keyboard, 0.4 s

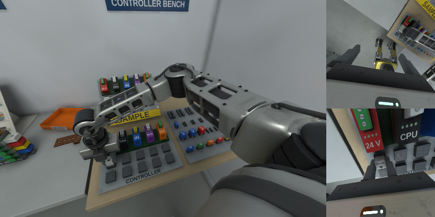R -208 437 227, 0 100 0, 95 0 30, 27. L -331 0 76, 0 100 0, 81 0 58, 110. Base. Head -36 38. Camera 472, 0 62 78, 100 0 0

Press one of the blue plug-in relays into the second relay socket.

R> r7 z13
